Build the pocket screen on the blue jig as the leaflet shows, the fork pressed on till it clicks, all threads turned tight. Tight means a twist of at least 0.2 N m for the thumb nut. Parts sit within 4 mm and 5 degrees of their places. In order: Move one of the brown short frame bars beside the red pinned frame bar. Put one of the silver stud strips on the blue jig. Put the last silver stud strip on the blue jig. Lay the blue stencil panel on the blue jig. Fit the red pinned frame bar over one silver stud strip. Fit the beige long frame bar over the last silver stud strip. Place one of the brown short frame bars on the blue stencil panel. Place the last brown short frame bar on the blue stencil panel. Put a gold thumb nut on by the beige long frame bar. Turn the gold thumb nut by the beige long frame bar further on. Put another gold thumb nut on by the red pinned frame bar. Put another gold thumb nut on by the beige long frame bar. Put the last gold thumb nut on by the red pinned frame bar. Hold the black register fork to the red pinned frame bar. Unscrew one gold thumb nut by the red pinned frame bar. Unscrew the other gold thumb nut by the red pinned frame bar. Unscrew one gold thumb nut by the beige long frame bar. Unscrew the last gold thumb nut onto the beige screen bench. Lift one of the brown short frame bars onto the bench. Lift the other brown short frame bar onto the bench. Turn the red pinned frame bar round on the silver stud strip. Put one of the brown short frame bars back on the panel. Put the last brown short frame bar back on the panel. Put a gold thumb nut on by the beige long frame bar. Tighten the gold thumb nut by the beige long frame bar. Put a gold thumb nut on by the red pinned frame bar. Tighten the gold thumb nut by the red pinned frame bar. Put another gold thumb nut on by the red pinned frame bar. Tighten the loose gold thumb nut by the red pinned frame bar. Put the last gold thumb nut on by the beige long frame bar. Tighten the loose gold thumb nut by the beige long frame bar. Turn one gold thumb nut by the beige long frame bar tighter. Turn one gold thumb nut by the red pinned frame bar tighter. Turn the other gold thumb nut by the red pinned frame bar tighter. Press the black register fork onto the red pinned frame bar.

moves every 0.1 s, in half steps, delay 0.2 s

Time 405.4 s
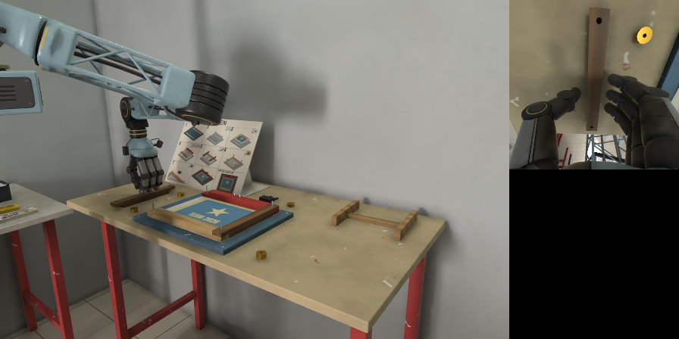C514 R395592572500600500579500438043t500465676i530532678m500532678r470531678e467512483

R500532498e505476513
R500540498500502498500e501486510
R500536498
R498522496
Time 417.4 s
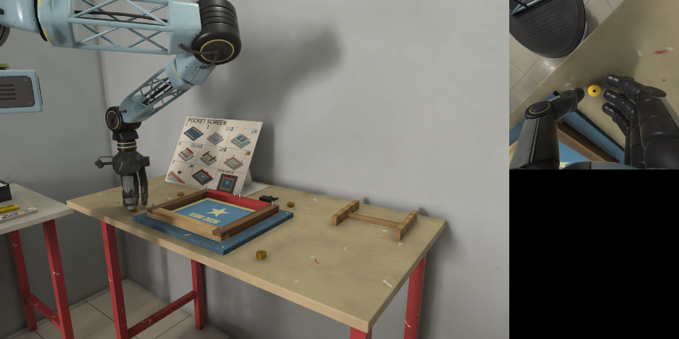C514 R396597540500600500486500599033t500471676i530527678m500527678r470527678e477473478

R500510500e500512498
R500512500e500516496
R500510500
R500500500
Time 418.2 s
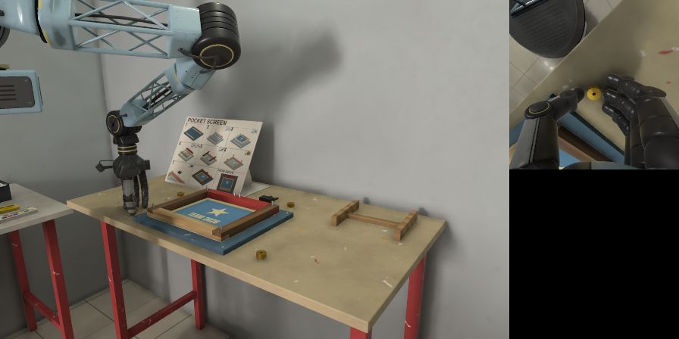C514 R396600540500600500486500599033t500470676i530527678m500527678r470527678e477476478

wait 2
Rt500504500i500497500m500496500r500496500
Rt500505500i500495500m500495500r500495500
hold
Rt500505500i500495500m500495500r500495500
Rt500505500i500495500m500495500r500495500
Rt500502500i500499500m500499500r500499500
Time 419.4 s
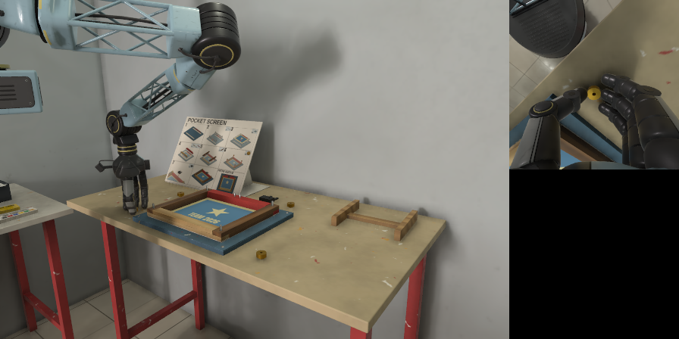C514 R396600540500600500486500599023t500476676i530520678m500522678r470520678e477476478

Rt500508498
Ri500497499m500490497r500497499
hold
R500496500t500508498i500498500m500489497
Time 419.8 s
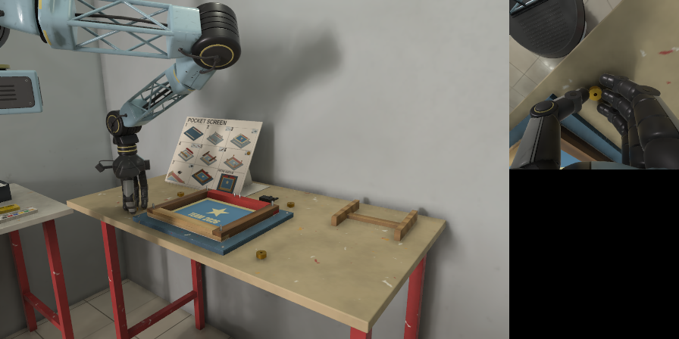C514 R396600540500600501486499599020t500480675i530517677m500523678r470517677e477476478

R500478500r500499500
R502456498
R513428489e511442475
R529414477500496500500i500499500m500487496r500499500e516424448
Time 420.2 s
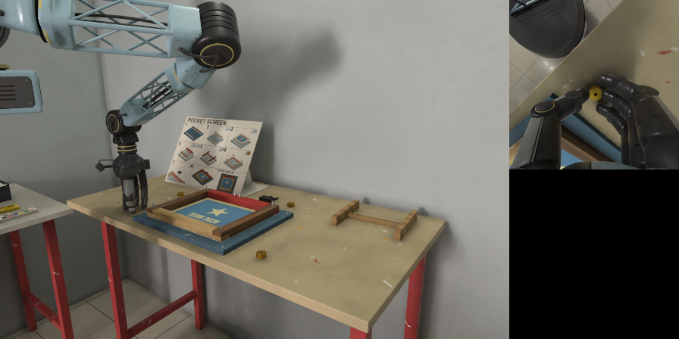C514 R396599540500600501486500599020t500480675i530515676m500523679r470515676e477475478

R556428452502484502500t500506498m500488497e521414410
R576452432505470505500m500490497e518418377
R583478425507456505500t500505498i500501500r500501500e514428367
R576494432509452505500t500504499r500501501e507440376
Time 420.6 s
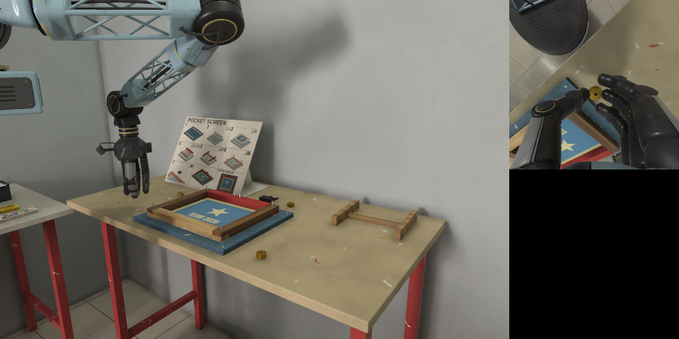C514 R401584535500600501481499598020t500480675i530514676m500523679r470514676e480460468

R556502450508462503500t500503499i500502501m500491497r500502501e501458409
R538504468504478500500e498476445
R518502484t500503499e499490478
R507502495500498500500e499498494
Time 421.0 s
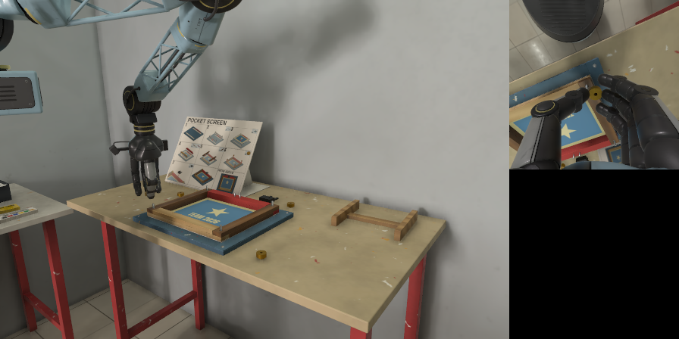C514 R416581522496600507454492588020t500480675i530515676m500523679r470515677e481448444

Rm500491497
hold
hold
R500502502
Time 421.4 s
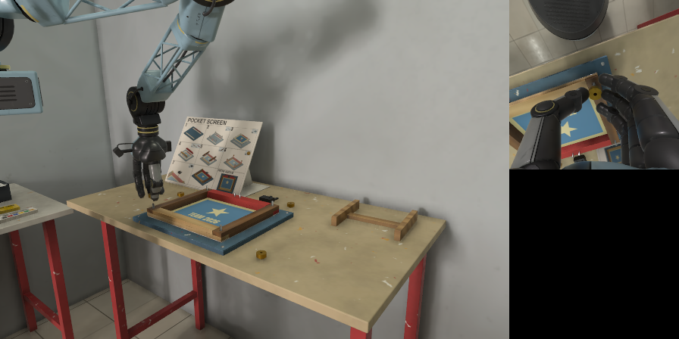C514 R419582520495600508450491586021t500479676i530516677m500523679r470516677e481447441

R498506502
R498510502
R500512500
R500512500
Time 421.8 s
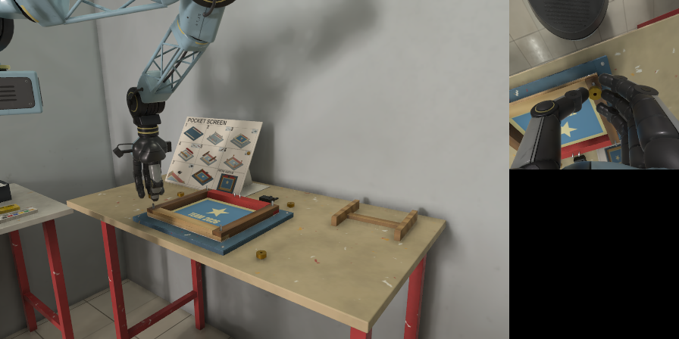C514 R419582521495600507450491586021t500479676i530516677m500523678r470516677e481447441

R500512500
R500510500
R500508500
R500506500
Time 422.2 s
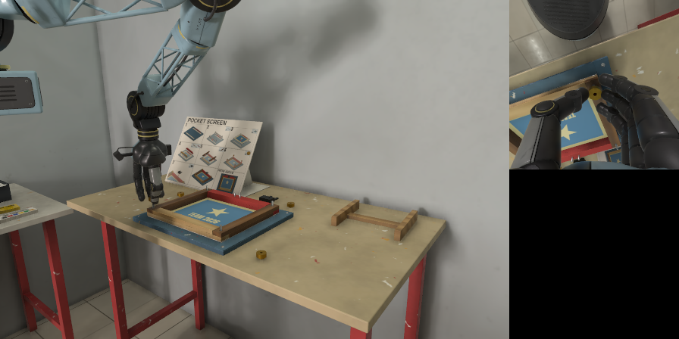C514 R418585521495600507450491586021t500479676i530516677m500523678r470516677e482450442

R500504500
R500504500
R500504498
R500506498m500491498
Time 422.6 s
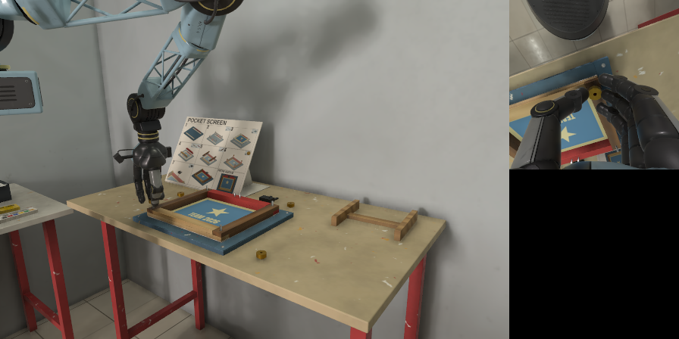C514 R418586521495600507450491586020t500479676i530516677m500523678r470516677e482451443

R500508500t500505499e499500510
R500508500e498490518
R500508500e497480522
R500508500t500504499i500501500m500493498e498482520
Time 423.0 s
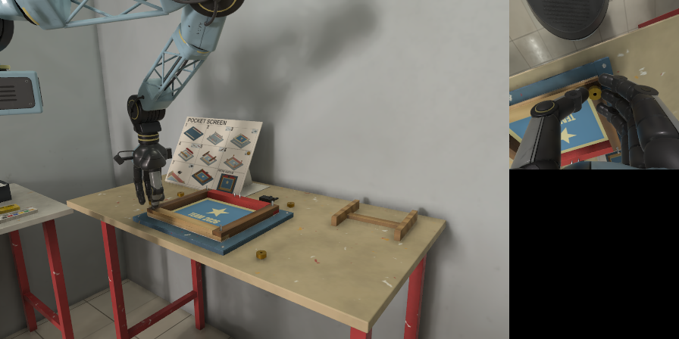C514 R418588521495600507450491586021t500478676i530516677m500522679r470516677e482451444

R500508500t500503499r500501500
R500500500t500501499i500502500m500494498r500502500
hold
hold
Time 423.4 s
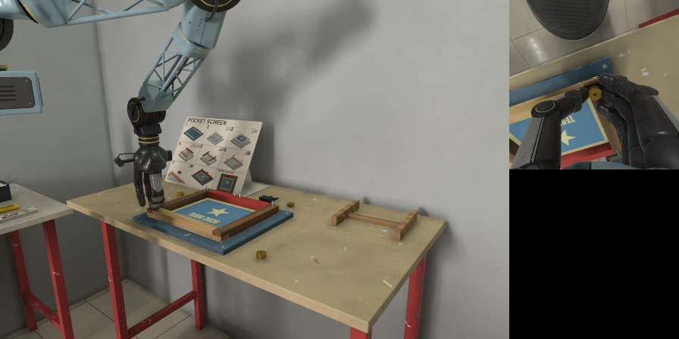C514 R418589521496600507450491586020t500479676i530516677m500522679r470516677e481448447

Rr500501501
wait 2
R500498498494518497500m500493498e502512504
R498498498489540495500t500506498i500498500m500491497r500497499
R498500498491566495500t500510497i500496499m500488496r500495498e506540497
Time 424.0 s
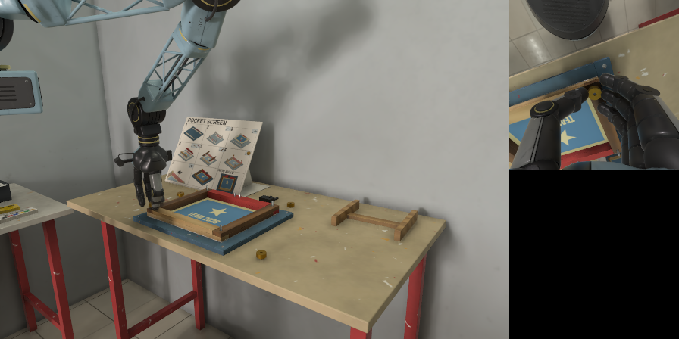C514 R418589521495600507450491586021t500478676i530518677m500522679r470518678e481448447

R498500498496584498500t500512496i500495499m500487496r500495498
R498500496500592500500t500511496e507562457
R498500498500594500500t500509497m500488497e505566458
R498502500500594500500t500505498i500501500m500489496r500500501e503572460
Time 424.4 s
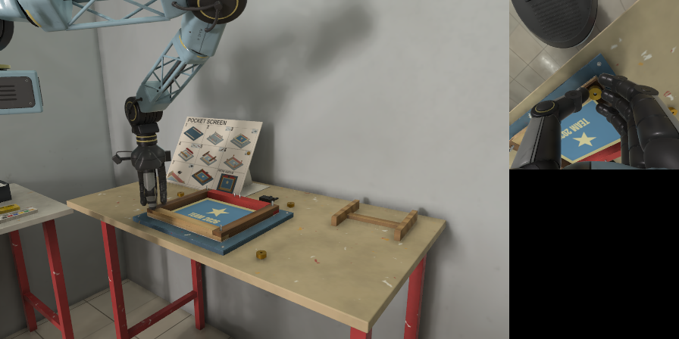C514 R418589520500600503489497599020t500480676i530515677m500523679r470514676e482455446

R498502500500594498500t500503499m500490497r500502501
R498502500500594498500t500502499i500503501m500491497e498570470
R498500502500594500500r500502501
R498500502500594500500m500490497e493570471
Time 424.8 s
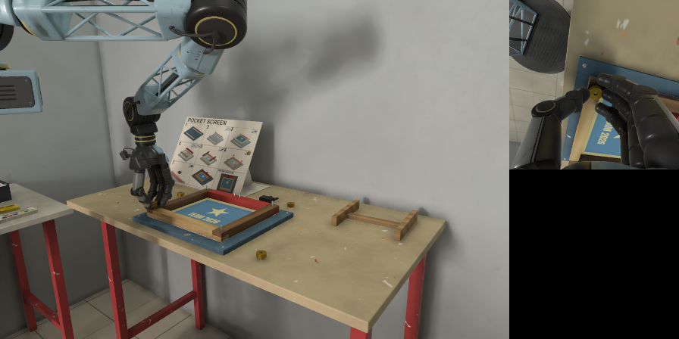C514 R418589520501600503552497585020t500480675i530514676m500523679r470514677e483468438

R500500502500592498500t500504499m500489497e491572473
R498502502500594498500t500506499i500499500r500499500
R500502500500596498500t500506498r500499499e487570474
R500502500500598500500t500506498e483572474
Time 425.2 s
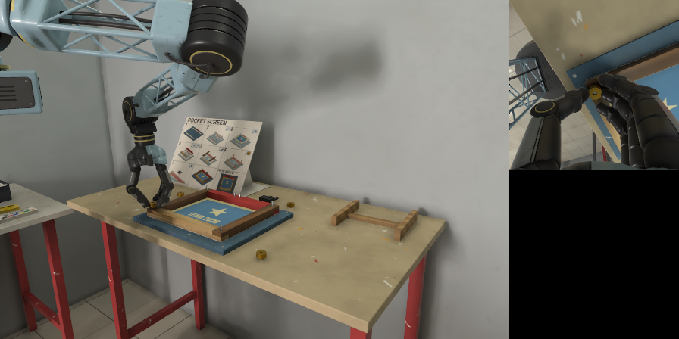C514 R418589521502600501594497535020t500479676i530516677m500522679r470516678e482482432

R500502502500598500500t500505499i500501500m500492498e481574476
R500502502500596498500t500504499r500501500e481572476
R500502502500592498500e491534493
R502502500500584498500t500504499r500502501e496512502
